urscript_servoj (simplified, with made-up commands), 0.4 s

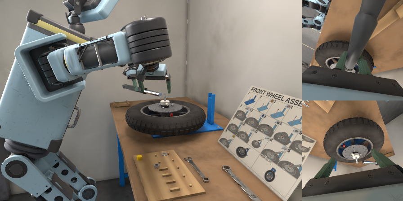R joints 132 49 -99 133 87 -58 28, 419 -94 261, 27 44 -86, -85 52 0, 110. L joints 104 77 -79 122 99 -70 -21, 429 298 187, 12 -38 -92, 90 44 -7, 33. Torso joints 419. Base. Camera 158 -994 449, 25 94 -25, 97 -26 -2
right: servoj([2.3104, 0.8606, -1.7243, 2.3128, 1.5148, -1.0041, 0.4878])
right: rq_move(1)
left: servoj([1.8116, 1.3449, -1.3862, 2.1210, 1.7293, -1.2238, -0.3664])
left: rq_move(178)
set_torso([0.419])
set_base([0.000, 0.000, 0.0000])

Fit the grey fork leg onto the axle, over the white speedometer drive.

right: servoj([2.3092, 0.8630, -1.7248, 2.3149, 1.5135, -1.0026, 0.4877])
left: servoj([1.8549, 1.0910, -1.3664, 2.0136, 1.5987, -1.2430, 0.0955])
left: rq_move(254)
set_base([0.000, 0.000, -0.0005])
